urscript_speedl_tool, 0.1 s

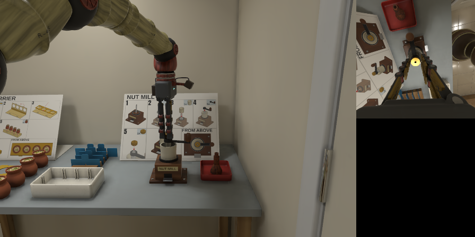R -41 268 878, 1 100 0, -23 0 -97, 32. Camera 444, 0 25 97, 100 2 0

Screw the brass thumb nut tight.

speedl(in_tool([0.005, 0.003, 0.000, 0.00, 0.00, 0.00]), a=5)
rq_move(220)
